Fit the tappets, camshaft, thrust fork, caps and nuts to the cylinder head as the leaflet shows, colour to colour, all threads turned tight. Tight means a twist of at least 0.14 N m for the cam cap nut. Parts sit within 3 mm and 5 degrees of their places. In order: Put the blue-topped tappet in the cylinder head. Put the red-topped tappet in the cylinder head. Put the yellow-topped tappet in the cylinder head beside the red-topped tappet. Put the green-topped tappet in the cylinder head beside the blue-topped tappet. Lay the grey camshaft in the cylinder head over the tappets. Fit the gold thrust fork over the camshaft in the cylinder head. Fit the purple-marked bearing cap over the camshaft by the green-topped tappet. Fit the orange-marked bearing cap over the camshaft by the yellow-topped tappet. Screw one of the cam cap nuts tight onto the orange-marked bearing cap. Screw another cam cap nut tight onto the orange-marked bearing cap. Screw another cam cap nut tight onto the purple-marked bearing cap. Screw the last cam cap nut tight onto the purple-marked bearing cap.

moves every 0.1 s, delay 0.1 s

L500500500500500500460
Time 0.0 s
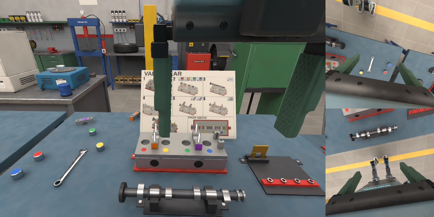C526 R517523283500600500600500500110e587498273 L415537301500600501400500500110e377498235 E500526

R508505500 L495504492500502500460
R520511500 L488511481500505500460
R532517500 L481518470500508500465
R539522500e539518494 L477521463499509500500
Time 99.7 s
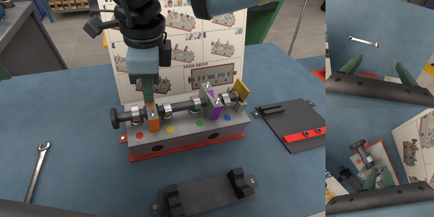C552 R493564312500600500499500600022e560495277 L425551297500600500477500597096e364528263 E508551

R499500500500496500500
R499500500500476500500
R500500500500454500500
R500501500499443500500
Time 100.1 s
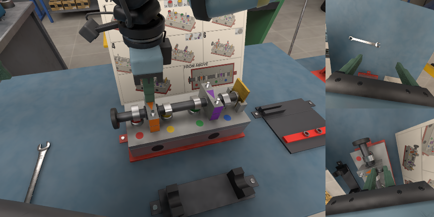C552 R493564312500600500484500599022e561496278 L425551297500600500477500597096e364528263 E508551

R500500500500441500500
R500500500500441500500e505512506
R500500500500441500500
R500500499500442500500
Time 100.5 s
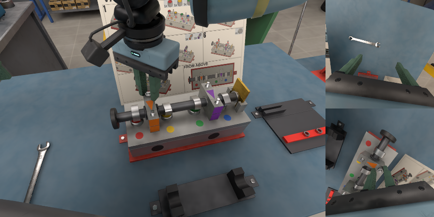C552 R493564312500600500410500543022e563502281 L425551297500600500477500597096e364528262 E508551

R500500500500442500500
R500500500500441500500
R499500500500441500500
R500500500500441500500e501509504
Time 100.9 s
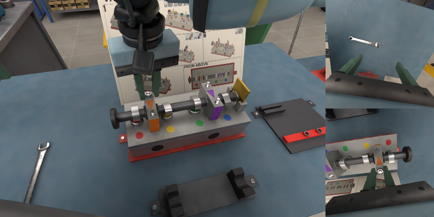C552 R493564312500600500409500458022e565508284 L425551297500600500477500597096e364528262 E508551

R500500500500441500500
R500500500500442500500
R500500500500442500500
R500500500500441500500
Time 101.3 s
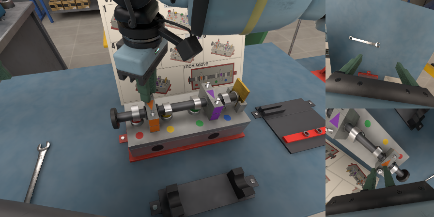C552 R493565312500600500473500404022e565513286 L425551297500600500477500597096e364528263 E508551

R500500500500441500500
R499500500500441500500
R500500500500441500500e500507502
R500500500500441500500
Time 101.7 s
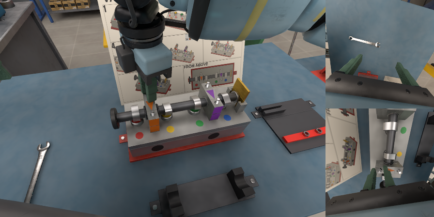C552 R493565312500600500548500412022e566518288 L425551297500600500477500597096e364528263 E508551

R500500500500442500500
R499500500500442500500
R500500500501441500500
R500500500500441500500
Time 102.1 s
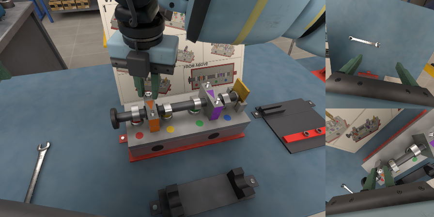C552 R493565312500600500600500490022e566522289 L425551297500600500477500597096e364528262 E508551

R500500500500445500500e499504501
R500500500500466500500
R500500500500487499500
hold
